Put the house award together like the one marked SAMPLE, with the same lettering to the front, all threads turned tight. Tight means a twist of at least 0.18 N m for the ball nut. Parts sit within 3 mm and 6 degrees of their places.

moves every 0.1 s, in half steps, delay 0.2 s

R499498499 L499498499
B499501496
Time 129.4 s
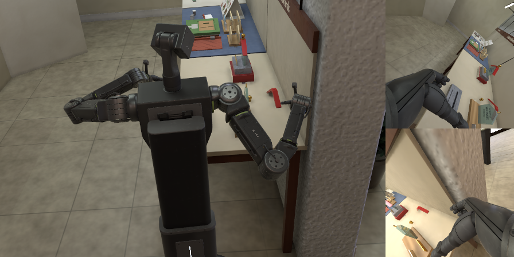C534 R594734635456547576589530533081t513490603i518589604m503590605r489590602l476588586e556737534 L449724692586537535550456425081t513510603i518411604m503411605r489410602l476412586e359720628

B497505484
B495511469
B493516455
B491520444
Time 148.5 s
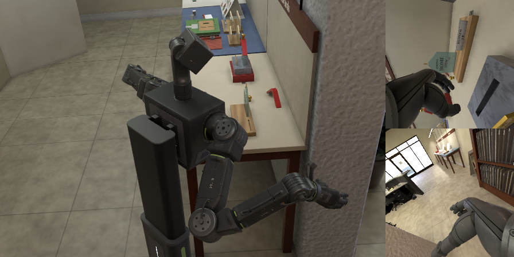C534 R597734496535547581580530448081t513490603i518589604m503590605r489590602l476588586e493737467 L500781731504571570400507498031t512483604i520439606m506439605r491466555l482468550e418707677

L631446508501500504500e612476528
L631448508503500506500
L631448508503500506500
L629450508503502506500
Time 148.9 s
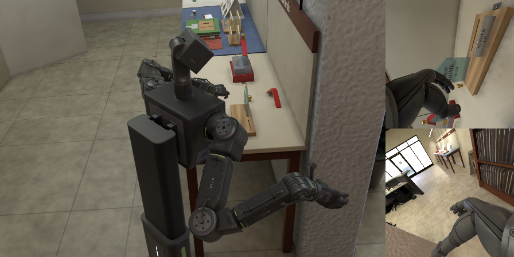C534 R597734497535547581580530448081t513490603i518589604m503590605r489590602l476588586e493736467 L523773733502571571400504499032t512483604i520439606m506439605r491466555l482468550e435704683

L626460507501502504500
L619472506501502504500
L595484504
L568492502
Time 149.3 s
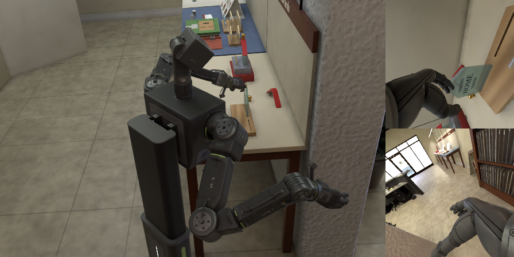C534 R597734497535547581580530448081t513490603i518589604m503590605r489590602l476588586e493736467 L545765735500570571400500500032t512483604i520439606m506439605r491466555l482468550e456700685

L535498499
L513500499
hold
hold
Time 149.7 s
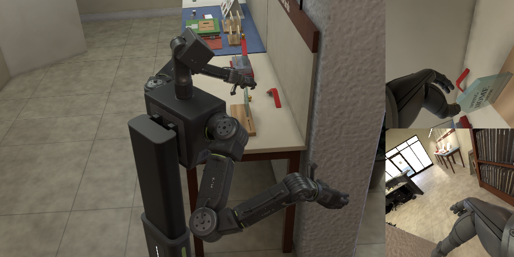C534 R597734496535547581580530448081t513490603i518589604m503590605r489590602l476588586e493736467 L557764735500570571400499500032t512483604i520439606m506439605r491466555l482468550e470700682

hold
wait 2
L497498500
L494498500
hold
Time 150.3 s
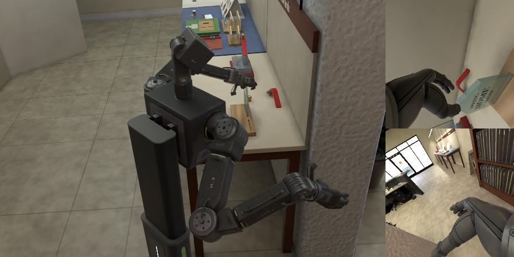C534 R597734496535547581580530448081t513490603i518589604m503590605r489590602l476588586e493736467 L557764735500570572400500500032t512483604i520439606m506439605r491466555l482468550e471700682

hold
L497500500
hold
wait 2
L497508506
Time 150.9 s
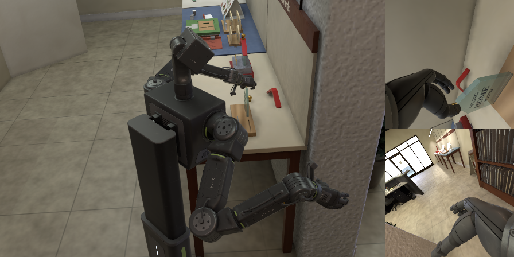C534 R597734496535547581580530448081t513490603i518589604m503590605r489590602l476588586e493736467 L556764736500570572400500500032t512483604i520439606m506439605r491466555l482468550e470700682

L497518514
L498528521503498500500
L498532524t500498500i500505499m500503500
L498532521t500495500i500507499m500505500
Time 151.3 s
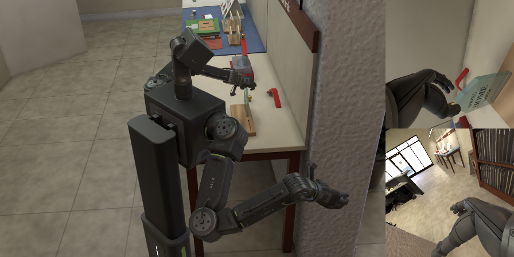C534 R597734496535547581580530448081t513490603i518589604m503590605r489590602l476588586e493736467 L556766737500570572400500500032t512483604i520439606m506439605r491466555l482468550e471701682

L498524518500500500500m500505500
L498514510t500496500i500505500m500505500
Lt500497500i500504500m500505500
Lt500497500i500504500m500505500
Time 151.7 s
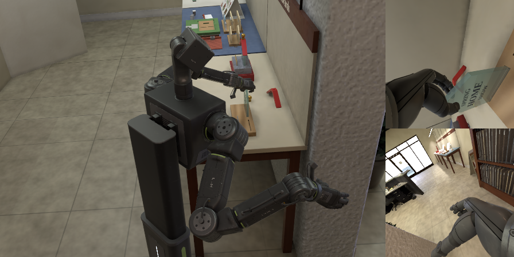C534 R597734496535547581580530448081t513490603i518589604m503590605r489590602l476588586e493736467 L556771741499569572400499499023t513480604i520445605m506443605r491466555l482468550e474705680

Lt500496500i500505500m500505500
Lt500496500i500504500m500506500
Lt500496500i500504500m500506500
Lt500496500i500505500m500506500
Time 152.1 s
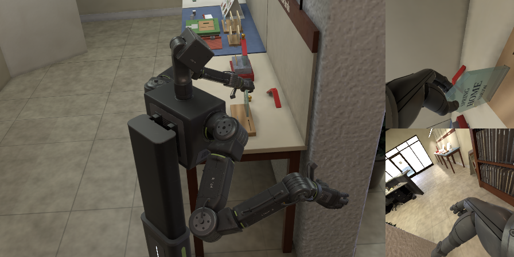C534 R597734496535547581580530448081t513490603i518589604m503590605r489590602l476588586e493736467 L556772741499569572400499499015t513476604i520450605m506449605r491466555l482468550e475706680

Lt500501500i500504500m500501499
L497484500t501493498i499502499m499503498e503484503
L497468500t501486495i498504497m499506496r500500498l501500498
L497448500t502480493i498506496m499508496
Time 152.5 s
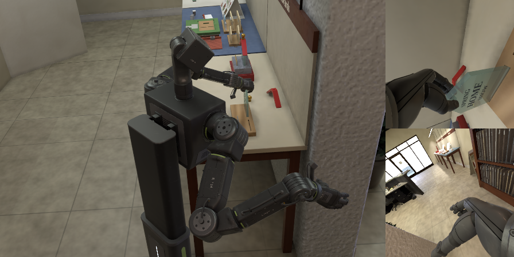C534 R597734496535547581580530448081t513490603i518589604m503590605r489590602l476588586e493736467 L556772741499569572400499499010t513476605i521454606m506453606r491466555l482468550e475706680

L497436497t501482494i498507497r500500498
L497436497i499508497r500500498l501500498
L499446496r500500498
L497466497t500484494r500500498l501500498
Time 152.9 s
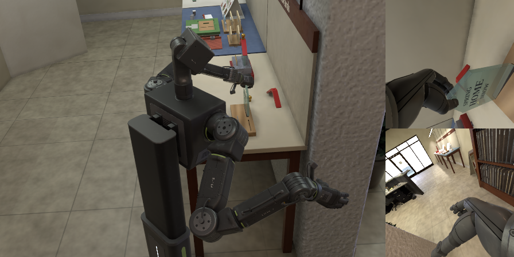C534 R597734497535547581580530448081t513490603i518589604m503590605r489590602l476588586e493737467 L556764742499569572400500499007t514473604i520452605m505453605r491466553l482468548e474700681

L499482499t499484494r500500498l500500498
hold
Lr500500498l500500498
hold
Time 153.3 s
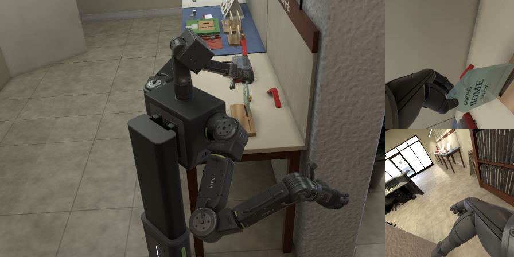C534 R597734496535547581580530448081t513490603i518589604m503590605r489590602l476588586e493737467 L556759741499569572400499499007t514473604i521453605m505453605r492466551l483467546e472696682

Lr500499498l500499498
hold
hold
L499496496
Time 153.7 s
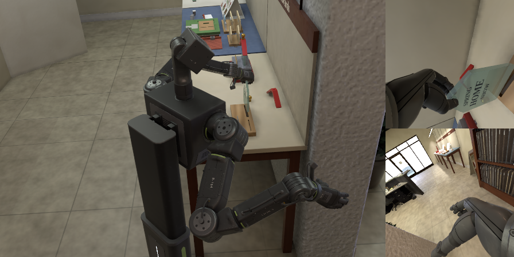C534 R597734496535547581580530448081t513490603i518589604m503590605r489590602l476588586e493737467 L556758741499569572400499499007t513473604i521453605m505453605r492466549l482467544e472696682

Lr500499499l500499500
hold
hold
L483494497
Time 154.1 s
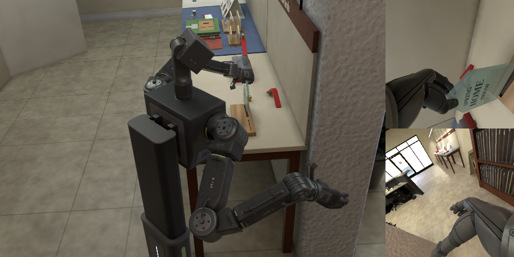C534 R597734497535547581580530448081t513490603i518589604m503590605r489590602l476588586e493737467 L557758741499569572400499499007t513473604i521453605m505453605r492465548l482466543e472696682

L465492498
L435486498
L408482496
L388480496500502500500e388482516
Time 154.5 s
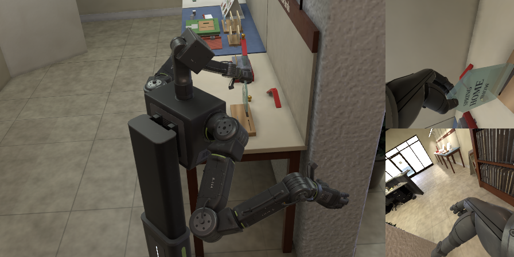C534 R597734496535547581580530448081t513490603i518589604m503590605r489590602l476588586e493737467 L553758741499569572400499499007t513473604i521453605m505453605r492465548l482466543e470695682

L376478494e378478508
L371480492t498484494r500499499l500499499e371482498
L372480490499502499500e370500491
L372484487
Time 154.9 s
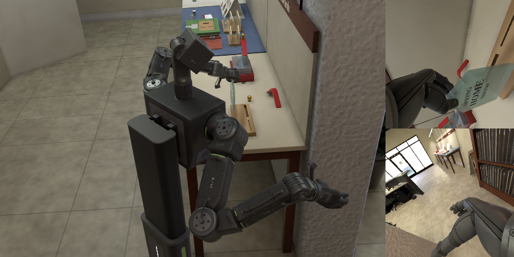C534 R597734497535547581580530448081t513490603i518589604m503590605r489590602l476588586e493737467 L537755741500569572400500500007t513473604i521453605m505453605r492465548l482466543e451692685

L370484483500502500500
L370490477499502501500
L376494474499502501500
L393504475
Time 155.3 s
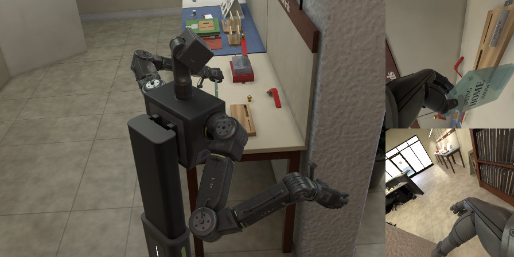C534 R597734497535547581580530448081t513490603i518589604m503590605r489590602l476588586e493737467 L515752739501569572400500501007t513473604i520453605m505453605r492464547l481465542e428693682

L416516478
L448526486
L475534494
L493534498
